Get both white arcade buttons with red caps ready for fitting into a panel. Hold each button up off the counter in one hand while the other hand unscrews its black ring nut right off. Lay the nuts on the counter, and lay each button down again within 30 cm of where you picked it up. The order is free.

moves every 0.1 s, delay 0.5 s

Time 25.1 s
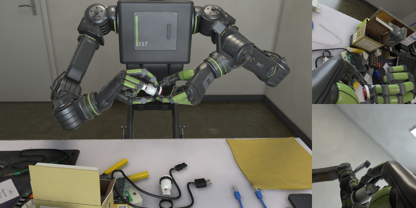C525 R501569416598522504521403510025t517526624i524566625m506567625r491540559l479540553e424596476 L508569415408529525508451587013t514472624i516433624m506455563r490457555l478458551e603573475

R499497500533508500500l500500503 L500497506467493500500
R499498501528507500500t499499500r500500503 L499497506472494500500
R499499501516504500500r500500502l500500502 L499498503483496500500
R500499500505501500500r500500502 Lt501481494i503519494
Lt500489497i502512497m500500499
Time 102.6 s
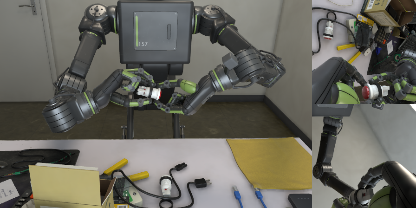C525 R499569414598522503512434574026t516526624i524567625m506568625r490540559l479540553e434584463 L507571414409493541522408532014t515473624i515432625m507455563r490457556l478458551e593570467

R499499500501500501500t500503500i500499500m500498500r501500500 L500500500499499499500
R499499501503501501500t500499500i500501500m500501500r501499501l500499501 L500499501497499499500
R499498502509503500500t500497500i500504500m500504500 L500498502490498500500
R499498502518505500500t500495500i500505500m500505500 L500498502481496500500
R500499502534508501500t500494500i500507500m500506500r499500503l500500502 L501497502466492499500
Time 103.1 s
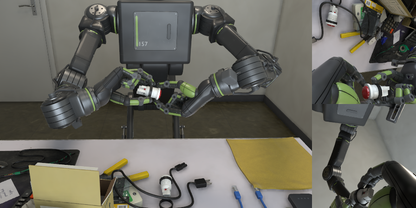C525 R499569415598522504511439579026t515526624i524567625m506568625r490541557l478541551e434583462 L507571414410490543523406524014t515473624i515432625m507455563r490457556l478458551e591570466

R500499502548511502500t500496500r499499504l500500503e487533532 L501496503452489499500
R499499502554512501500i500502500r499500506l500499502 L501496505446487499500
R499499502555513501500r500501504l501498503 L500496506445487500500
R500499502554513501500r500501503l501498503 L499496506446488500500
R500499501552513500500r500500502 L499496506448489500500
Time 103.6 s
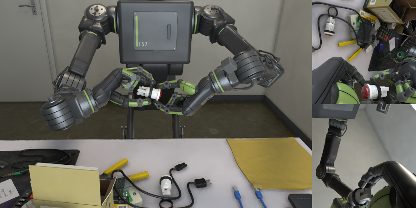C525 R499569414597523503517419555038t515520624i524573625m506574625r491540558l478540553e431589467 L507572414407504537518417554014t514473624i515432625m507455563r490457556l478458551e597572471

R501499501547512500500l500500502 L499497505452490500500
R501498501542510501500r500500501 L498499505457490500500t504476492
R500498501528507501500 L499501503472493500500
Rl500501501 L500501501
hold
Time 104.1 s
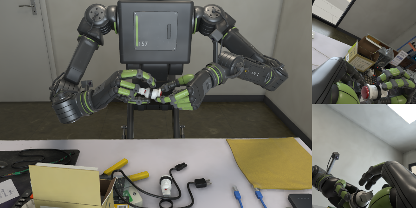C525 R499568415597523504522413456042t515518624i524575625m506576625r490540565l479538558e415600486 L508571415404527497497503600014t514473624i515432625m507455563r490457556l478458551e607584488

R501500500500500500500
L500499501500500501500
hold
R500498502499500500500t500505500i500495500m500495500
R501499502498500500500 L500499501501499501500
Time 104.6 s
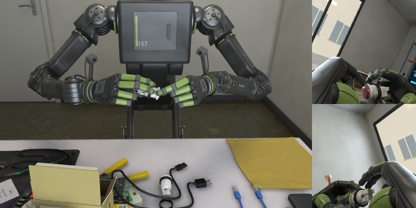C525 R499568415597523504517439422042t515518624i524575625m506576625r490540566l478539559e401590487 L507571415405522477489544589014t515473624i515432625m507455563r490457556l478458551e601597497

R501499501495499500500t500505500i500495500m500495500 L500499501505500501500
R500499500489497500500t500504500i500496500m500495500 L500498500512503501500
R500499501479495499500t500504500 L501498498522505501500
R499500501465492499500t500503499m500499499 L501500497535508500500
R499500501455490499500t500510498i499496499m500496498r500500497l501500498e547517485 L501500497544510500500
